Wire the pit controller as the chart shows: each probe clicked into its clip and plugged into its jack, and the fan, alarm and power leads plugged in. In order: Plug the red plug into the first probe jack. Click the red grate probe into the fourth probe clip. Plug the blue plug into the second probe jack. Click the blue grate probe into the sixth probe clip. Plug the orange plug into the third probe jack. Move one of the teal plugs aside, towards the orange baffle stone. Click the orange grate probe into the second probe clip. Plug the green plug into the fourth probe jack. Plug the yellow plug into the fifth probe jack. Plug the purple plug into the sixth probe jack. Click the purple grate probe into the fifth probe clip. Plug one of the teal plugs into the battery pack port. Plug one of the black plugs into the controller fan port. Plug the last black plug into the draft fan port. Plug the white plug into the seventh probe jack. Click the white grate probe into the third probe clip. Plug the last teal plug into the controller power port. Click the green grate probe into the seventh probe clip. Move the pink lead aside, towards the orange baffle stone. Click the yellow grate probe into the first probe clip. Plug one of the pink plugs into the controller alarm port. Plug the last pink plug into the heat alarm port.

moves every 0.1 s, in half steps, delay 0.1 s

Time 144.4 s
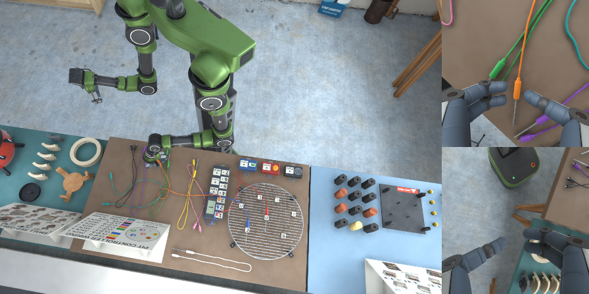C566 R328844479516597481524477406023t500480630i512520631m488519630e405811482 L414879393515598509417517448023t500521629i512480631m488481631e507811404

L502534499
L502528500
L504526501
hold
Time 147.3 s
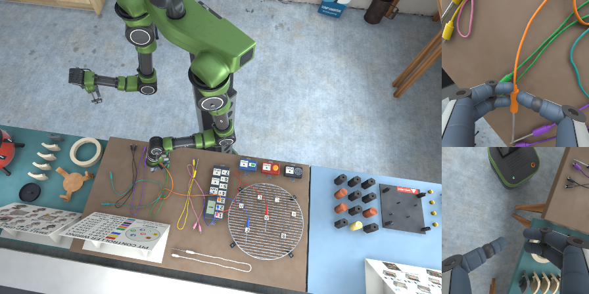C566 R328844479516597481524477406023t500480630i512520631m488519630e405811482 L420877388519597512424522439004t500510625i512489629m488488630e509811405

L635436402498432468500
L638438403495428470500
L640438406492426473500
L645438411489424477500
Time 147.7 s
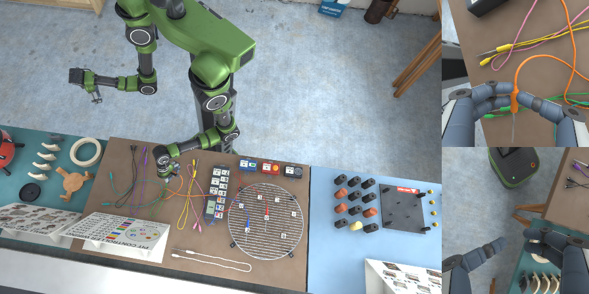C566 R328844478516597481524477406023t500480630i512520631m488519630e405811482 L444865371529593523460534415004t500510625i512489629m488488630e512810411

L648438414487422478500
L651440417482418481500
L653444420479416484500
L658448425475416485500
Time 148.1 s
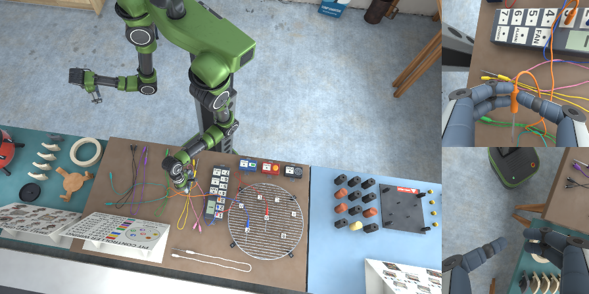C566 R328844479516597481524477406023t500480630i512520631m488519630e405811482 L467855357527591531504531405004t500510625i512489629m488488630e509809419

L661452430471416486500
L663456435467418485500
L666460439463422484500
L670464442461426484500
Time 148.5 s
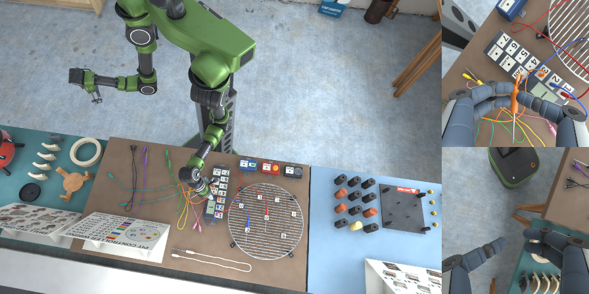C566 R328844478516597481524477406023t500480630i512520631m488519630e405811482 L491847345519594529549516414004t500510625i512489629m488488630e502809423

L671470445459430481500
L672476449459436481500
L673482454460442479500
L674490456460448477500
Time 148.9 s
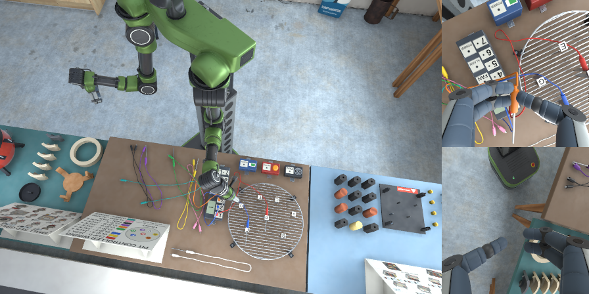C566 R328844478516597481524477406023t500480630i512520631m488519630e405811482 L518842336517597516579496439004t500510625i512489629m488488630e494810421

L674500456462454478500
L675512460466462479500
L673526462472470480500
L670542465478478482500
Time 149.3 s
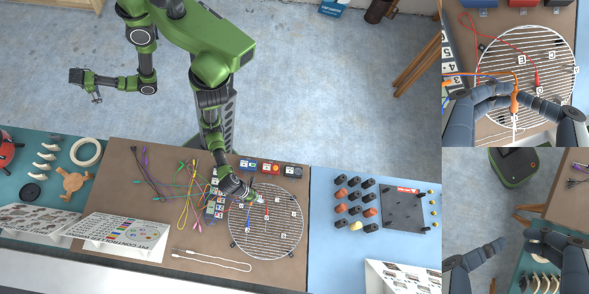C566 R328844478516597481524477406023t500480630i512520631m488519630e405811482 L542842329524597503590479463004t500510625i512489629m488488630e491811414

L665560468486484484500
L653576475
L637586481498494493500
L606580490501498496500
